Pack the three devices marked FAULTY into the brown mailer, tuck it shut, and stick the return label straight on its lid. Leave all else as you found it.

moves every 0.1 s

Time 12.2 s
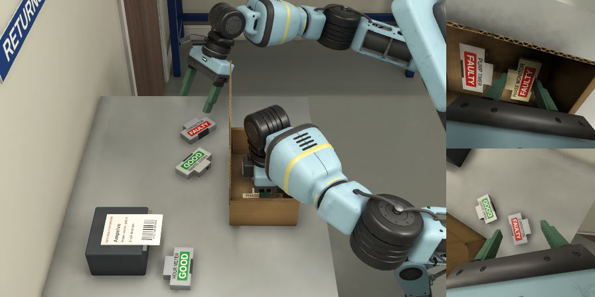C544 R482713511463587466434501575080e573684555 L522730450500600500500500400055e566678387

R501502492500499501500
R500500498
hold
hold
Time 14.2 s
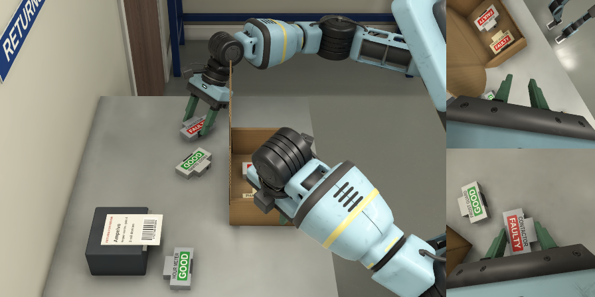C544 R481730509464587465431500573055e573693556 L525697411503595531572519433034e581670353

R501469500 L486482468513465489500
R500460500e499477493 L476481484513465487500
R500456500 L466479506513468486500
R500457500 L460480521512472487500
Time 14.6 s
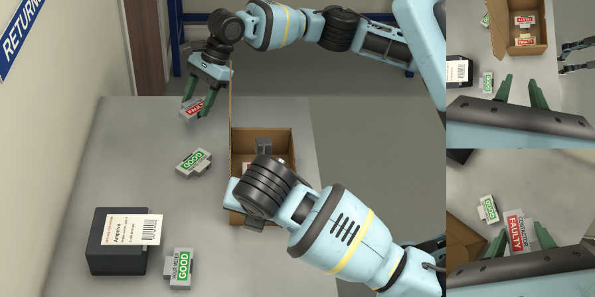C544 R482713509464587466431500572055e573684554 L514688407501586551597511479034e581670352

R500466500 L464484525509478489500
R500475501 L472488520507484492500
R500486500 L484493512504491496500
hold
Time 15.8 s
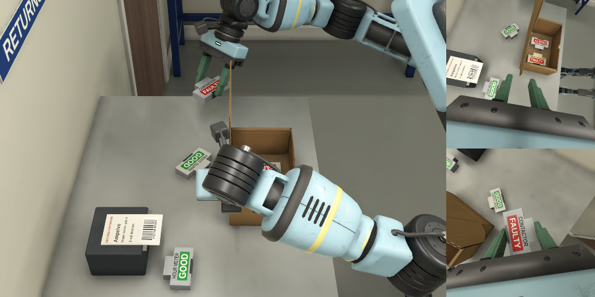C544 R493704516466587463426499567055e578680562 L503684414499582558600502500034e574668368

R554500533501489499500
R556500531501487499500
R559501524501485498500e537506540
R559500511500482498500
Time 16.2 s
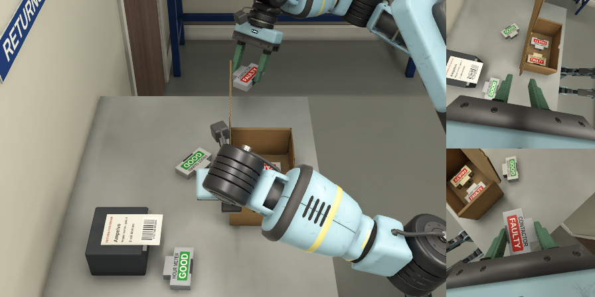C544 R517704528475588459414499551055e593683582 L504684414499582558600502500034e574668368

R546500482500480499500
R528499455500480499500
R510500439500483499500
R499500436499487500500e469495469
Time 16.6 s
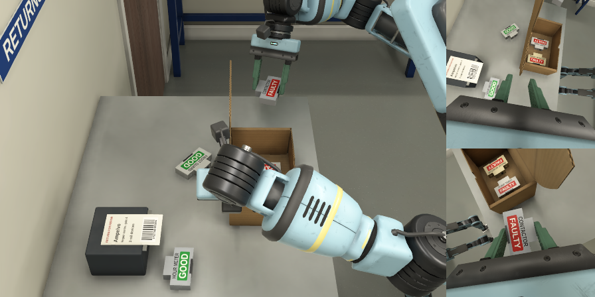C544 R527704509487588454404500527055e592685581 L503684414499582558600502500034e574668368

R494500436499488500500e469493464 Le502498498
R494499437499489500500e470493460
R494501437499489500500e471495456
R493503439499489501500e475498457 L500499500
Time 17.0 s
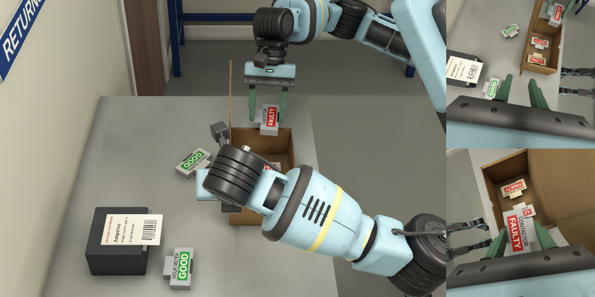C544 R524704482496587451400501510055e579682564 L503684414499582558600502500034e574668368

R494517450499491501500e480507464
R496531464499494501500e486515476
R498543482499497500500e494522493
R499542495e498521502
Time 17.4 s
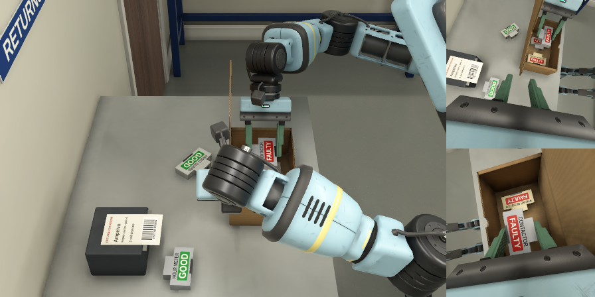C544 R523718468499586450400500502055e572687553 L503684414499582558600502500034e574668368

R500535501e501517506
R500526501
R500513500
hold
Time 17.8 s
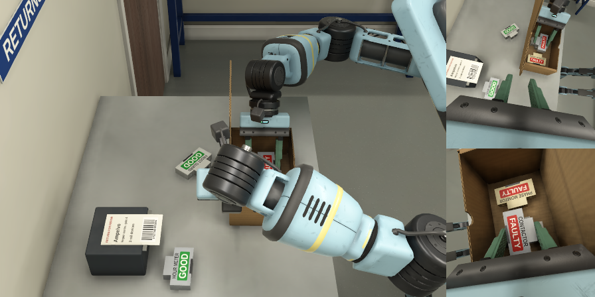C544 R523727468499586449400500502056e572693555 L504684414499582558600502500034e574668368

hold
R500500500500500500511
hold
hold
hold
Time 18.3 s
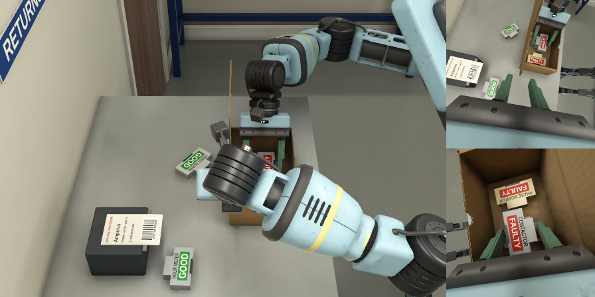C544 R523727468499586449400500502067e572693555 L504684414499582558600502500034e574668368

R500498500
R500489500
R500477500500500500468
R500463501
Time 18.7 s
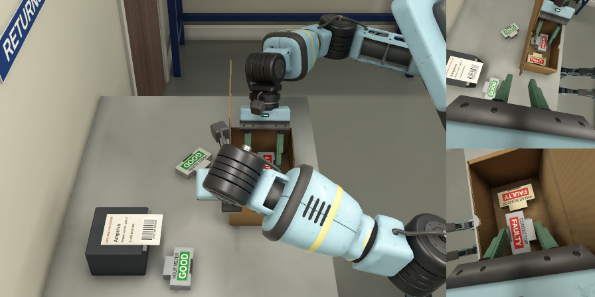C544 R523721469499586449400500502051e572691554 L504684414499582558600502500034e574668368

R501454503
R502450511e504474502
R504453523499500500500e509476511
R506459537
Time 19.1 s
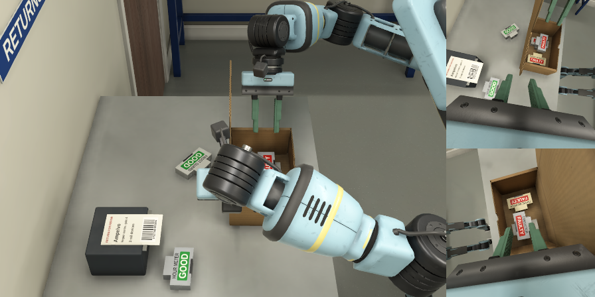C544 R524700475499586449400500502035e574681555 L504684414499582558600502500034e574667367

R507467545498500500500
R506469548
R504470549498500500500
R495473548497500500500e513491516
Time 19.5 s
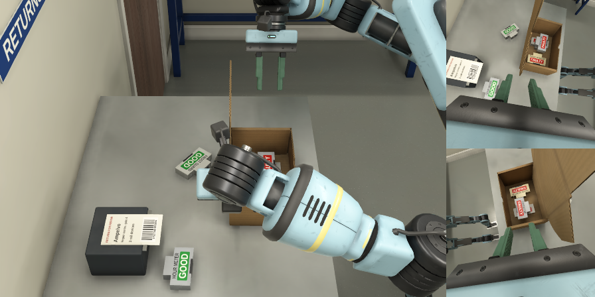C544 R526687496498584446400500502035e580678566 L504684414499582558600502500034e574667367

R483478546497500500500e506491505
R467491532498500499500e494493486
R456502516498500500500e483493470
R458509506499500500500
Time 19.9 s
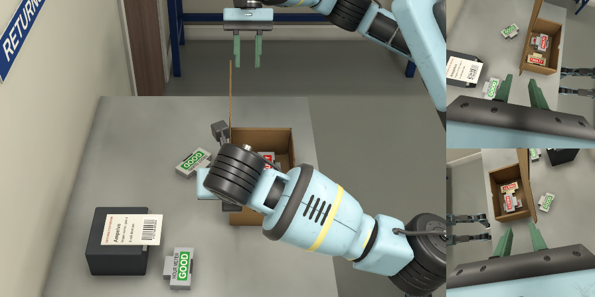C544 R512684508499582443400500502035e579674562 L504684414499582558600502500034e574668368

R468508503
R483505501
R494502499
hold
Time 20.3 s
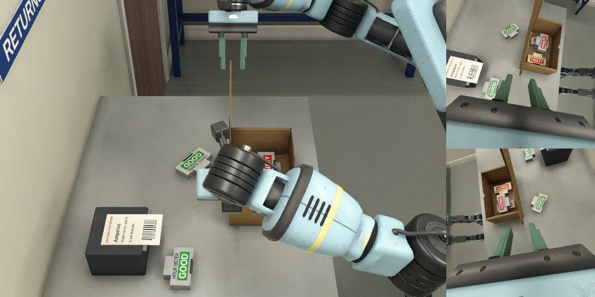C544 R505685509499582443400500502035e575673553 L504684414499582558600502500034e574668368

hold
hold
hold
R500501500499500500500
R500502500 L500501501
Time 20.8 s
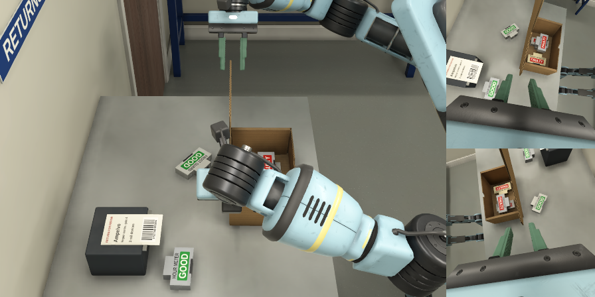C544 R505685509499582442400500502035e575673553 L504684414499582558600502500034e574668368

R499510494500499500500 L500509506500501499500
R497520488 L500519513499502499500
R497527483500499500500 L500526517
R498526483500499500466 L500525517500501499466
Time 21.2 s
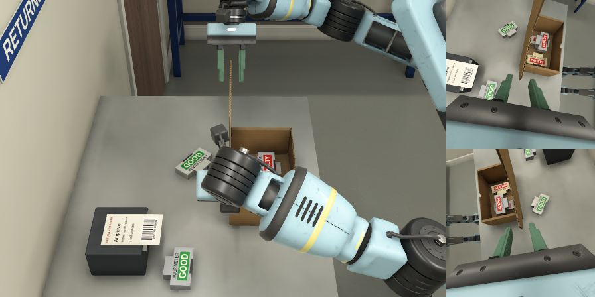C544 R505693504500582442400500501035e574678553 L504691419501582557600501498034e573671367

R500516489 L501516511
R500506496
hold
R500500500
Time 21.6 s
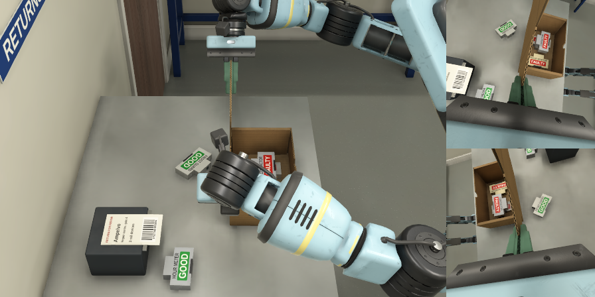C544 R504697501500582442400500500002e573680554 L504695422501582557600500497002e573673367

hold
R500500500500501500500 L500500499500499500500
R504500500500507500500e508499516 L503499500500493500500
R508500499500515500500e513502528 L507499501500485500500
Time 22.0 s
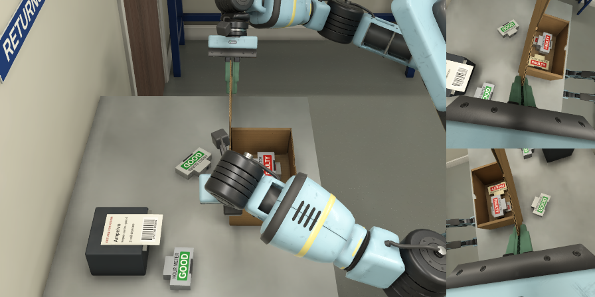C544 R505697501495582443400500508002e575680556 L505695422497582557600500504002e574673364

R512500498500523500500e518503535 L512499502500477500500
R514500496500528500500 L514499503500472500500
R515500494500530500500 L515498505500470500500e523485473
R514500492500531499500 L514498507500469499500
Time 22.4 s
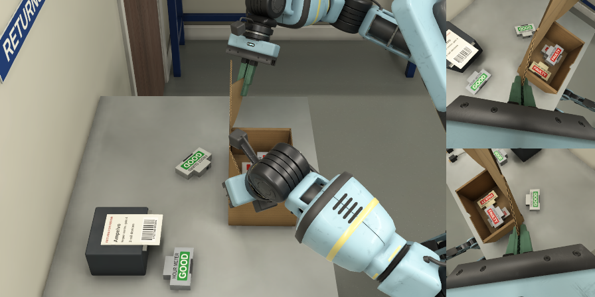C544 R511697500472581449412499548002e583681570 L510695423474582551590501544002e583669350

R514500491500531499500 L513499509500469499500
R513500490500531499500 L512499510500470499500e508488497
R511501488500530499500 L512499512500470499500e501495502
R509501487500530499500 L510500513500469499500e495496509
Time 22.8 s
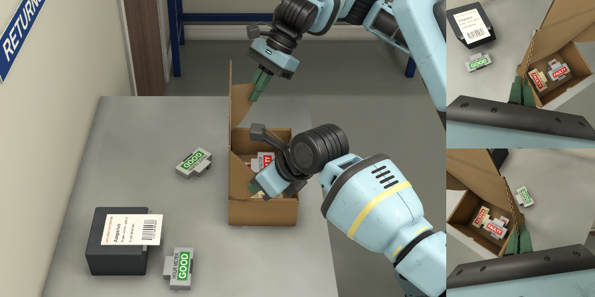C544 R516697495452581467443500582002e586676573 L516695428454582534561501580002e587664348

R509501486500530501500 L509501514501469501500e492495514
R509502486500530503500 L509502514501470503500e489497518
R509504485499529506500 L509503515502471506500e489496520
R509507486498528511500 L510506514503472510500e488498521
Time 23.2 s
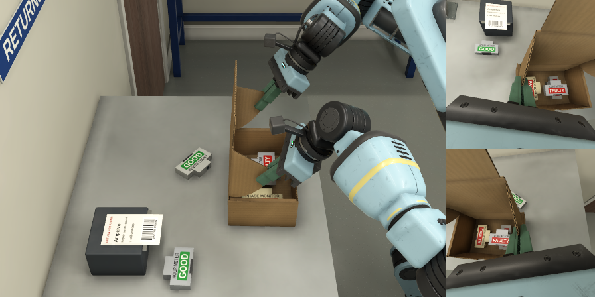C544 R520698489437577491484499599002e584669566 L520696433437577512520502598002e583662355

R510512488497523517500 L511511512503477517500e488504516
R511517492498516523500 L512515508503483523500e489508512
R511520495498510527500 L511519505503490526500e491510508
R510522498499505528500 L509519502502495527500
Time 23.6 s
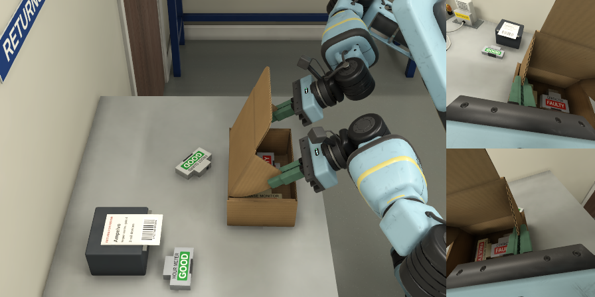C544 R525704486413549504505502600002e580669561 L525703437413550500499499600002e579665360

R508520501501500524500 L507517499499500524500
R505516503503496518526 L504513498497504518500e496508503
R503510502503497510500 L502508498497503510500e499501501
R501504501 Le500497502
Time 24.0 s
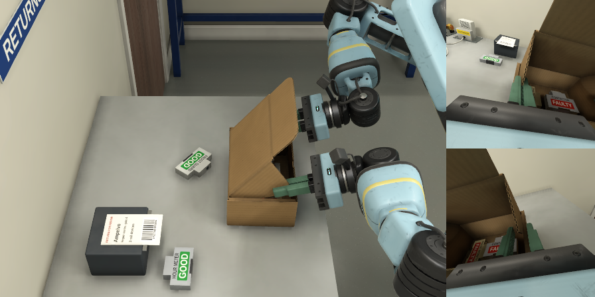C544 R527710486404528501501500600028e578676561 L527708436404529503503500600002e577669361

hold
R501500501 L499499500500500501500
R511498501500497500500e504497504
R521495500502494499528e508491511
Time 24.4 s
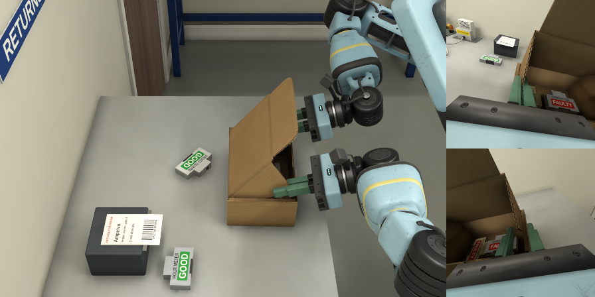C544 R530709486404528499498499600028e579676562 L526708436405530503503500600002e577668361

R522479503512492493500e517472511
R517461508524492487500e523462512
R507448514528492486500e526467516
R497446521526492486500
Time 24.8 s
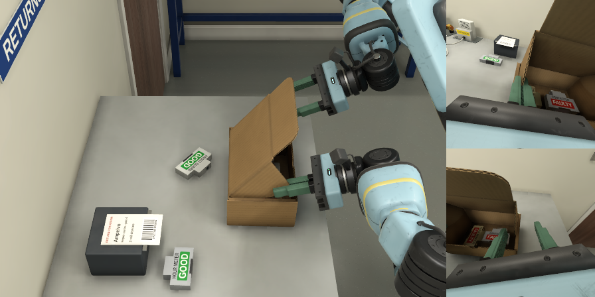C544 R535692491410544500484469594056e587663567 L526708436404529503503500600002e577668361

R488443522520488488500e523487519
R482440517512483490500e512507519
R480447496504475489500e495517506
R481458465499467485500e481509484
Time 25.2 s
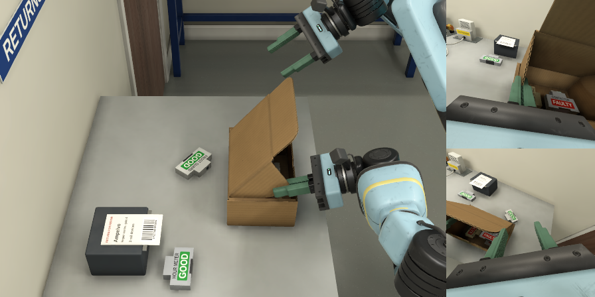C544 R528669493422559481452462579056e592663574 L526708436404529503503500600002e577669361

R486474447501462484500
R492492448506461487500
R497505457509461489500 L500500500
R499512464511462491500
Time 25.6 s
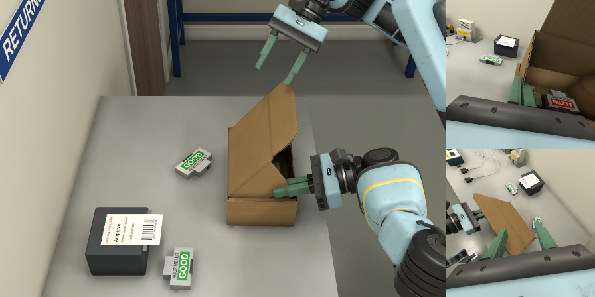C544 R525666473457576452411471535056e581664559 L526708436404529503503500600002e577668361

R500512471511467493500
R500510478509475495500
R500506487505485498500
R500503496502494500500
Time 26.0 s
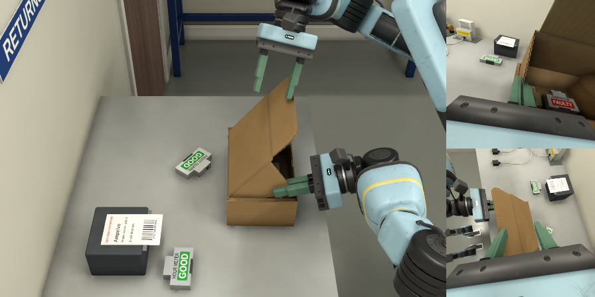C544 R525669464477583450403475502056e575665545 L526708436404529503503501600002e577668361

hold
hold
R500500500
hold
hold
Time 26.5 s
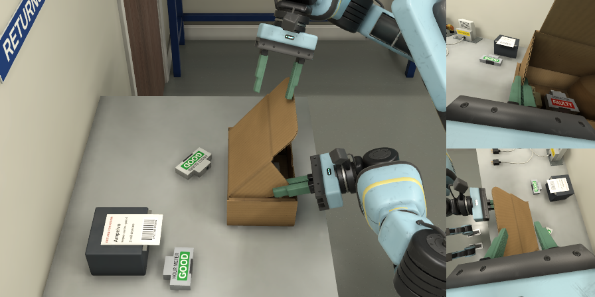C544 R525669465477583450403475502056e575665545 L526708436404529503503501600002e577668361

R504505500e501499504
R511514500501500499500e502504510
R514522500e501510514
R514528499e500514515
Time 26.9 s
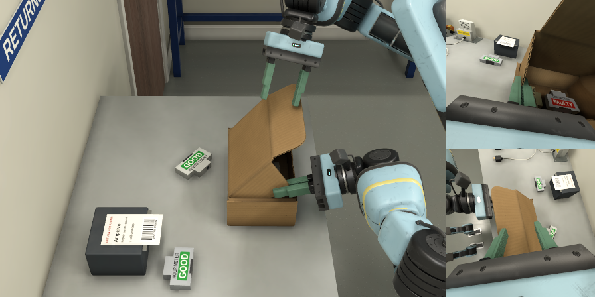C544 R529675465478584450403475502056e576667549 L526708436404529503503501600002e577669361

R508532499
R500534500500500499500
R491532500500500497500
R483530500500500494500
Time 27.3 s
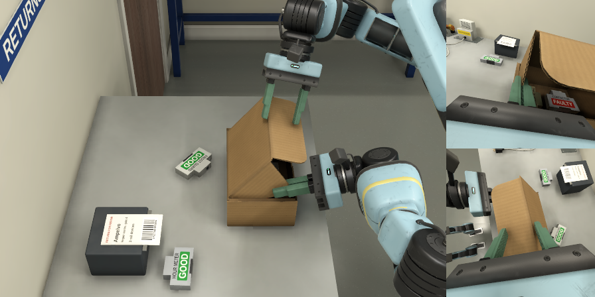C544 R529688464481584450402479502057e575674553 L526708436405530502502501600002e577668361

R480527500501500494500
R481526500501500495500 L501499501500501501526
R486521500
R493513500500501498500 L501498501501501501500
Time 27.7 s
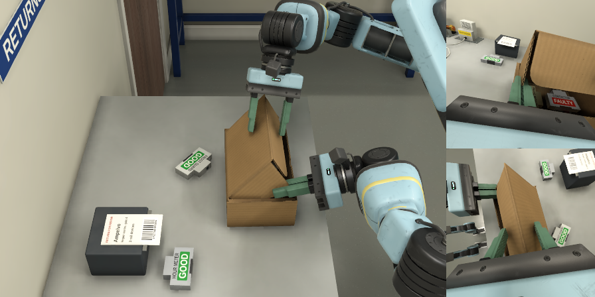C544 R523695464486586450401485502057e572679549 L526708436405530501502502600002e577668362

hold
hold
hold
hold
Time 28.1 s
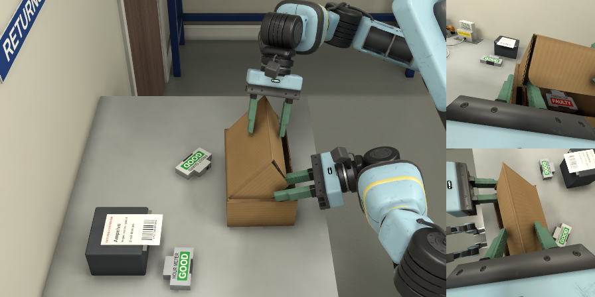C544 R523696465486586450401485502057e572679549 L527707436404529502503501600028e577668361

hold
hold
L507500499500502500500
L518498499500505500500
L527496498500504492500
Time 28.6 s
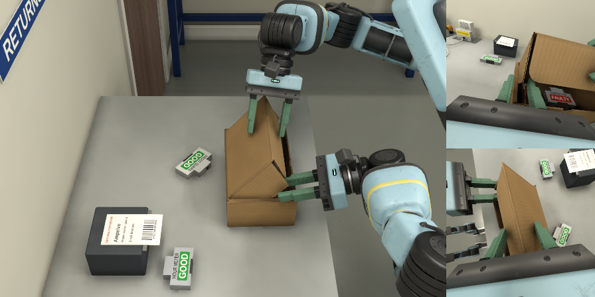C544 R523696465486586450401485502057e572679549 L530707436404529506506501600028e578668359

L530496495499501479500e515482488
R501506500501500504500e503499507 L520494486499499472500e519487479
R505511500501500511500 L505491473499498470516e520501470
R507515500501500516500 L486489462500500478500e523510463
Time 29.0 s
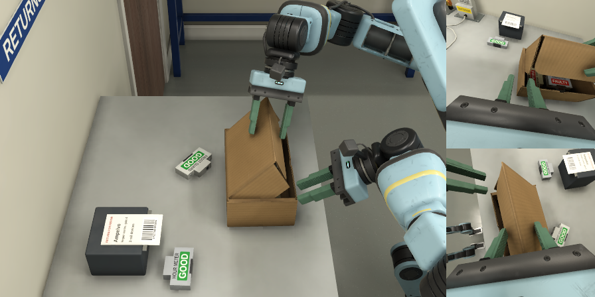C544 R524697465480585451402478502057e573679553 L538704429420560504506500600032e585665350

R507516500501500517500 L470489457503503490500e526516461
R505513500501500512500 L459494462513502497500e524523464
L452501472525499499500
R500503500500500501500 L450505482534496498500
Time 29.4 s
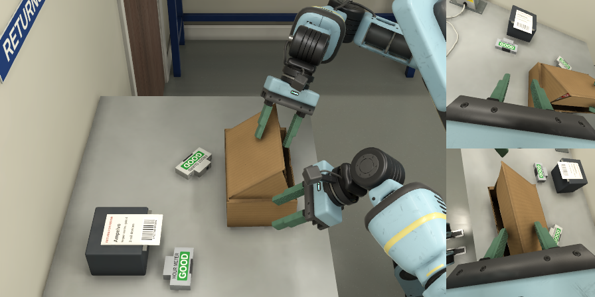C544 R526701465465580451408461502057e576681559 L523701415427566518507481598044e595674335

L452508488538494497500
L454509492540494496500e503529491
R499502500 L455510493540496493500e498525497
L456509493539498491500e492526503
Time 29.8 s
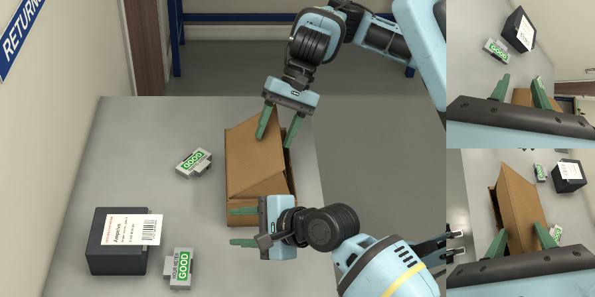C544 R526702465465580451408461502057e576681559 L503705410429553547496431572044e596687331

L458508494536499490500e487533508
L461508494534499489500e484537513
L462508494533501487500
L464507494531502487500
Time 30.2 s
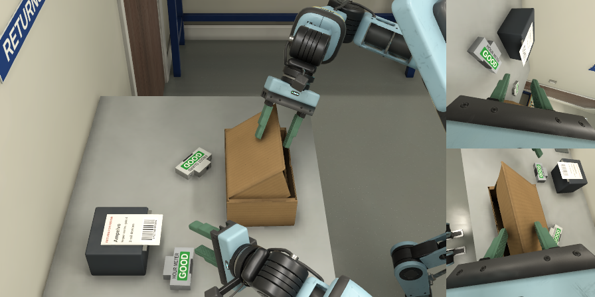C544 R526702465465580451408461502057e576681559 L485707407437534570481406529044e589701337

L470507495527502489500
L477504496520501492500
L487502498511500496500
L496501500504500499500
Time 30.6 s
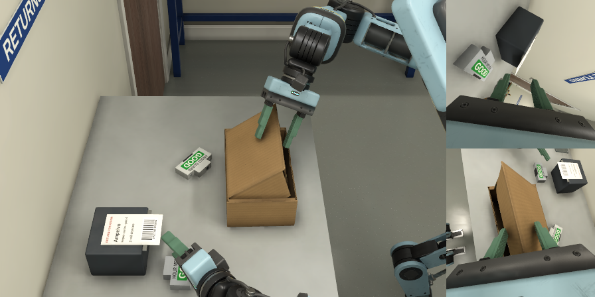C544 R526702465465580451408461502057e576681559 L475709406442519579470405501044e582710346

hold
L500500500
hold
hold
hold
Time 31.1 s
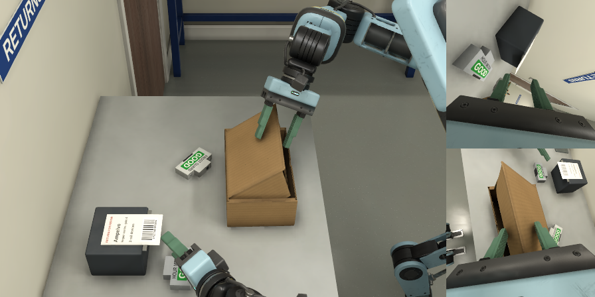C544 R526702465465580451408461502057e576681559 L475709406442519579470405500044e582710346

R501508500500500506513 L493501507
R504514500500499510500 L487503513500500499500
R507515499500498501500 L484504519
R507510499500497489500 L483504519
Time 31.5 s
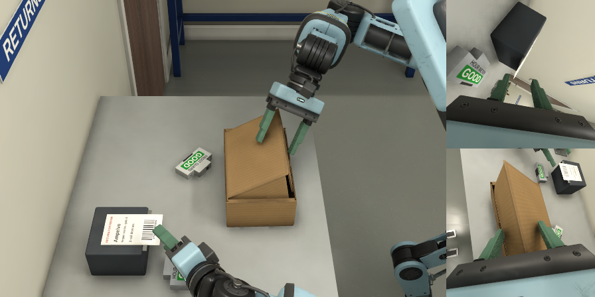C544 R529706465463578450410457501070e577684562 L470710411442519579469405500044e578710352

R506507499501497481500 L485505518
R505505499501498477500 L488504515500500500460
R505505498500499476500 L493502508500500500460
R505506498500499477500 L498500503500500500464
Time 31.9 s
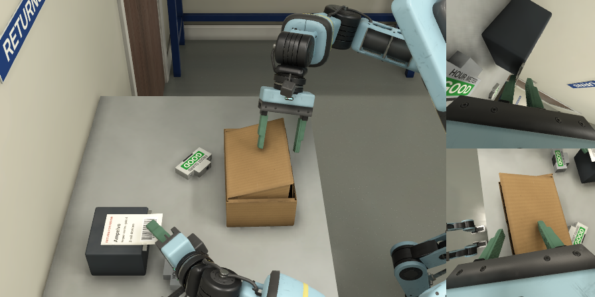C544 R531707465490586450401487499070e574685556 L466711417442519579469405500014e573709360

R504509499500499479500e493504485 L500500500
R503511499500500482500e494503487
R501512499501500488500
R501511499501500493500
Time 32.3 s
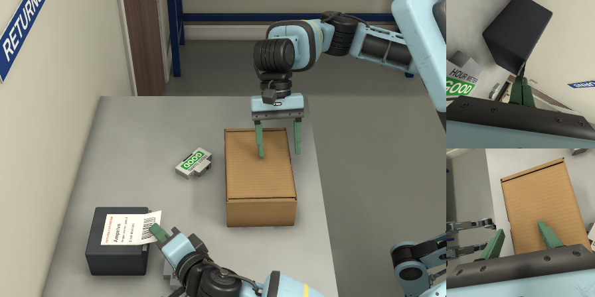C544 R531711464508586450400508498070e571686551 L466711417443519580469405500000e573710360

R501508499
L499499499
L499491499
L499482499
